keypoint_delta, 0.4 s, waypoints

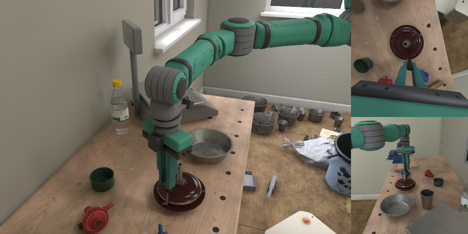R -19 506 544, 0 100 0, 68 0 -73, 17. Camera 637, 0 50 87, 100 -1 0

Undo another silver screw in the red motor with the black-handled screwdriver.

R501497499524499499476499498
